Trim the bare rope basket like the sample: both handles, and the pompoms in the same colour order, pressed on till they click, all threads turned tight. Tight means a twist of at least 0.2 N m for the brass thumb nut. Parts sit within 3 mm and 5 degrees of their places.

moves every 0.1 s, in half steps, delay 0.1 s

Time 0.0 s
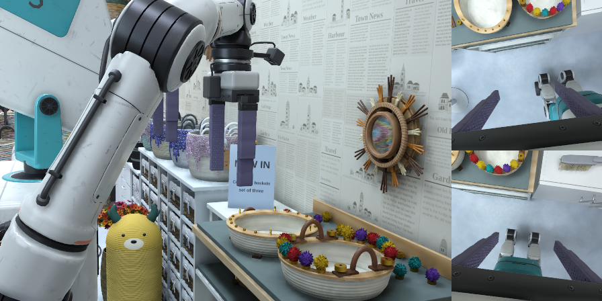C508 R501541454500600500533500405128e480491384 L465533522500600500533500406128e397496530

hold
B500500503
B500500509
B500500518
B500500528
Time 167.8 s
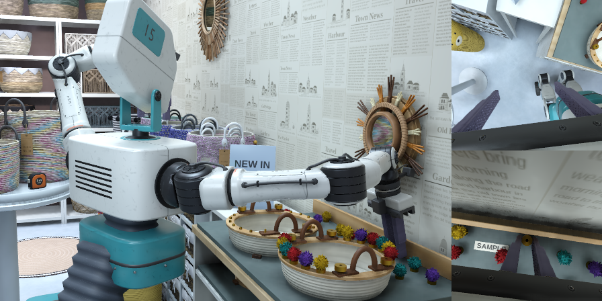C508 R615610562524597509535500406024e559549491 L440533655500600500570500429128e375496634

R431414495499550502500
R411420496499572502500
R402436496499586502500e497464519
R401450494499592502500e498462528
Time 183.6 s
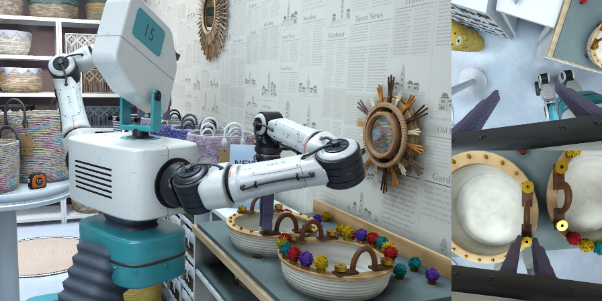C508 R527595556500600500492500400024e556540488 L440533655500600500570500429128e375496634

R500500500500610500500e495486493
R500500500500610500500
R500500500500610500500
R501500498500610500500
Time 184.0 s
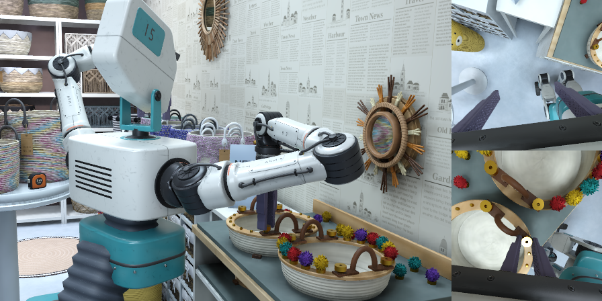C508 R527595556500600500420500440024e555537487 L440533655500600500570500429128e375496634

R501500498500610500500e494488495
R500500500500608500500
R500500500500608500500
R500500500500610500500e495486497
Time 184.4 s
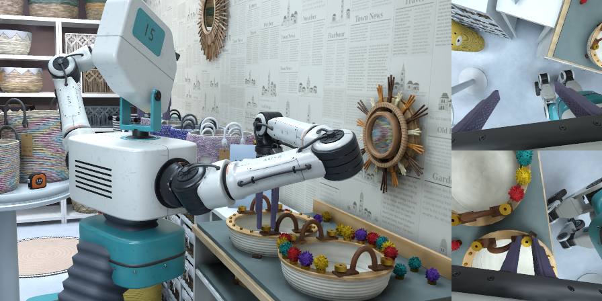C508 R527595556500600500402500519024e554535486 L440533655500600500570500429128e375496634

R500500500500610500500
R498500499500610500500
R498500499499610502500e493486496
R498500499499610502500
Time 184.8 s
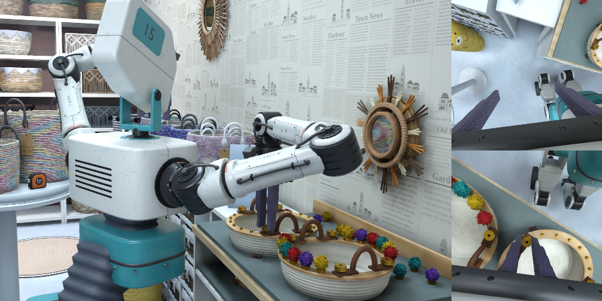C508 R527595556500600500449500586024e553532486 L440533655500600500570500429128e375496634

R500500500500610500500
R500500500500610500500e493486496
R500500500500610500500
R500500500500602500500
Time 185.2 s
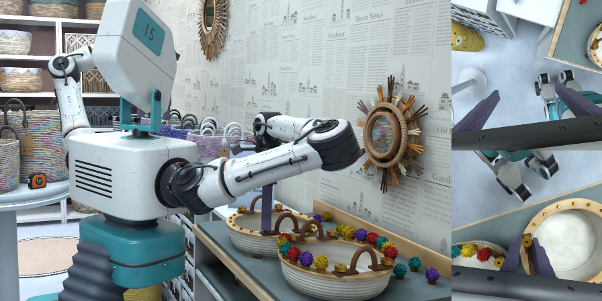C508 R527595556500600500531500595024e551529485 L440533655500600500570500429128e375496634

R500500500500562500500
R500500500500522500500
hold
hold
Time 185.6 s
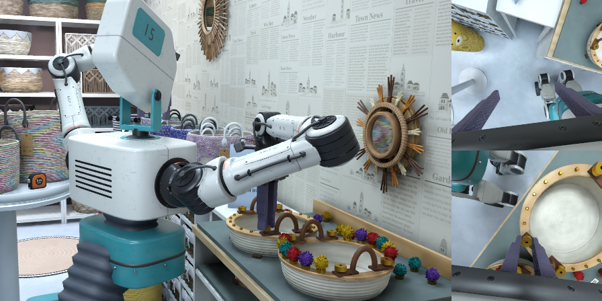C508 R527595556500600500565500576024e551529485 L440533655500600500570500429128e375496634

R500500500500500500510
R499500502500500500507
hold
hold
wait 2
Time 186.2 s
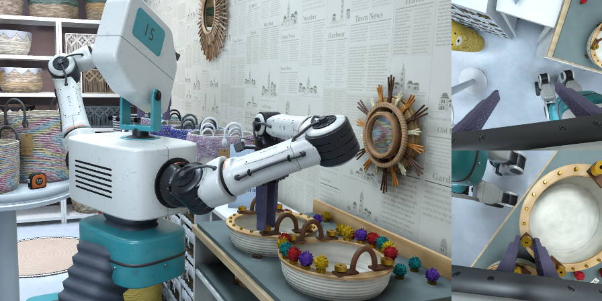C508 R527595556500600500565500576031e551529485 L440533655500600500570500429128e375496634

R500500500500492500500
R500500500500452500500e500502500
R500500500500412500500
R501500498500394500500
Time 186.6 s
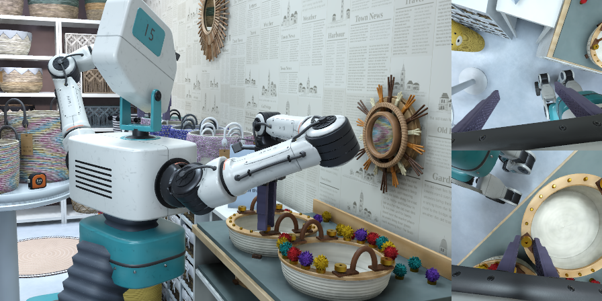C508 R527595556500600500534500594031e551530485 L440533655500600500570500429128e375496634

R501498498500390500500e506512501
R500492500500390500500
R500484500500390500500
R500480500500390500500e502502501
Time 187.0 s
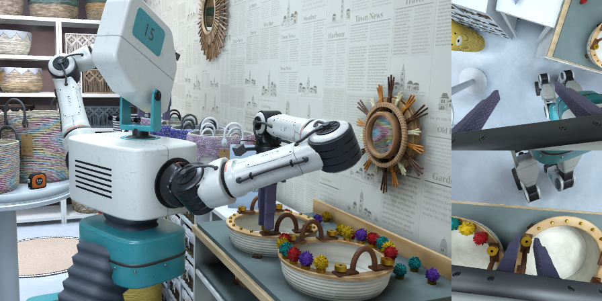C508 R527593556500600500452500588031e553532486 L440533655500600500570500429128e375496634

R500482500500390500500
R500490500500390500500
R500498500500390500500
R500500500500392500500e505510503
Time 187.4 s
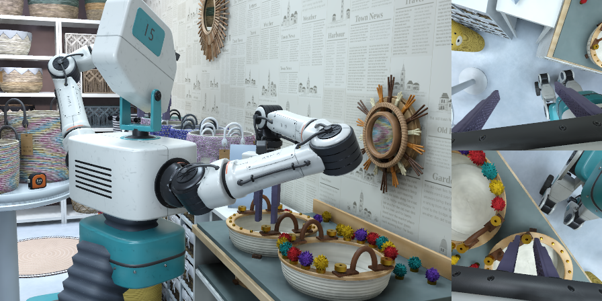C508 R527591556500600500403500523031e554534487 L440533655500600500570500429128e375496634

R501500498500392500500
R501500498500390500500
R500500500500390500500e504508502
R500500500500390500500
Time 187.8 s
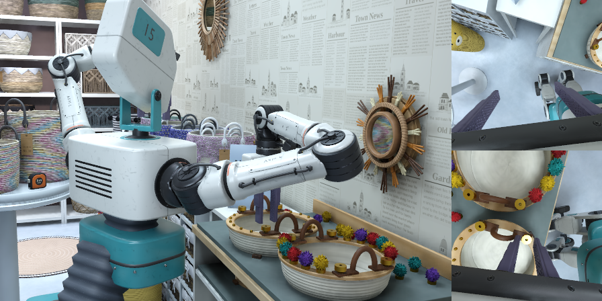C508 R527591556500600500418500443031e555536488 L440533655500600500570500429128e375496634

R500502500500390500500
R500508500500390500500e505512503
R500514500500390500500e504512502
R500518500500390500500e505518503
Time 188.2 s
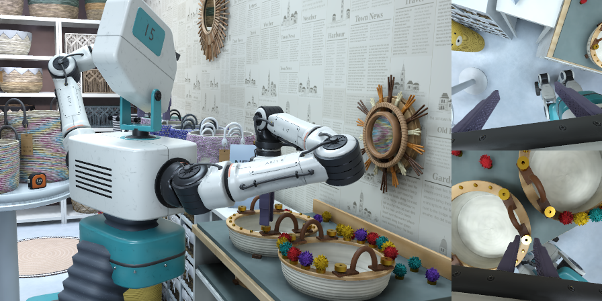C508 R527592556500600500489500401031e556539488 L440533655500600500570500429128e375496634

R500520500500390500500e505518503
R500512500500392500500e504512502
R500504500500392500500e503510504
R500500500500390500500
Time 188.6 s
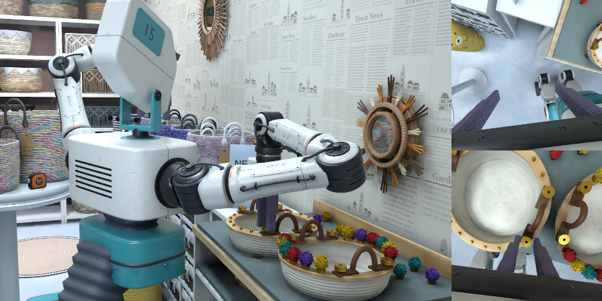C508 R527595556500600500566500425031e557543489 L440533655500600500570500429128e375496634

R500500500500398500500
R500500500500436500500
hold
hold
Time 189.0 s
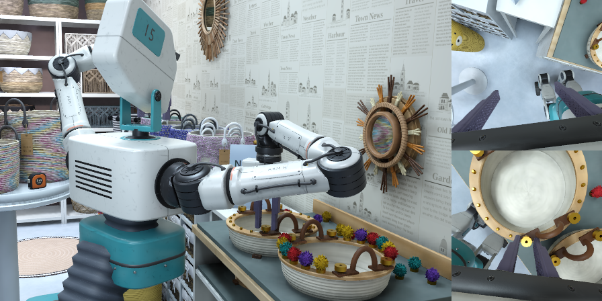C508 R527595556500600500594500466031e558545489 L440533655500600500570500429128e375496634

hold
R500500500500500500469
hold
hold
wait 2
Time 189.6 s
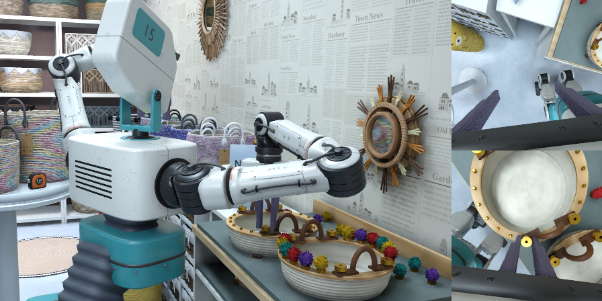C508 R527595556500600500594500466023e557544489 L440533655500600500570500429128e375496634

hold
R500500500500526500500
R500500500500570500500e496490498
R500500500500600500500
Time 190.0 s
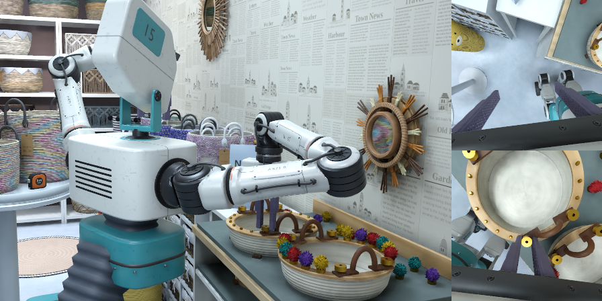C508 R527595556500600500582500443023e557544489 L440533655500600500570500429128e375496634

R500500500500608500500
R500500500500610500500e495486497
R500500500500610500500
R500500500500592500500
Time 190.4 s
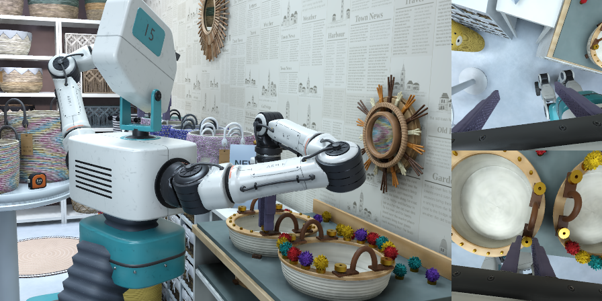C508 R527595556500600500513500401023e556541488 L440533655500600500570500429128e375496634

R500500500500562500500
R500500500500544500500
R500500500500538500500
R500500500500536500500e497492496
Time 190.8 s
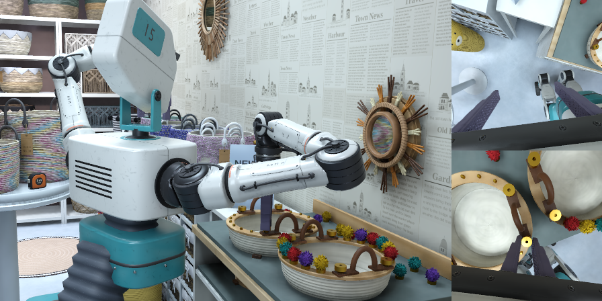C508 R527595556500600500473500404023e556541488 L440533655500600500570500429128e375496634

R501500498500536500500
R501500498499552502500
R500500500499582502500
R500500500500602500500e495486497
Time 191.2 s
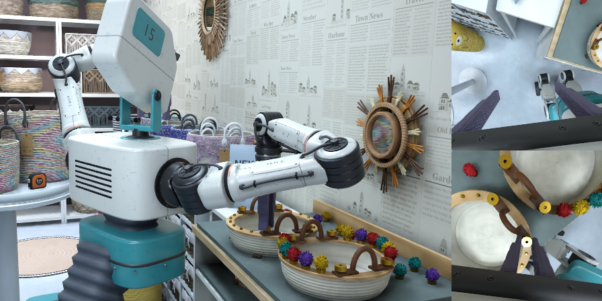C508 R527595556500600500434500425023e556540487 L440533655500600500570500429128e375496634

R501500498498610499500
R501500498498610499500
R498500499500610500500e495488497
R498500499500610500500
